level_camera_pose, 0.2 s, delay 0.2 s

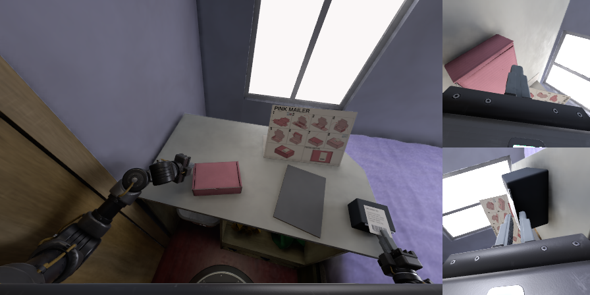R 616 702 169, 21 21 96, -6 98 -20, 13. L -139 637 448, 32 69 64, 31 -72 62, 0. Base. Head 0 49. Camera 780, 0 75 66, 100 0 0
R654675292521521596494598480013 L465659362532569564531428562000 B500500500 E500500

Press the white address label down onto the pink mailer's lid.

R654675292521521596494598480000 L465659362532569565531428562000 E501500
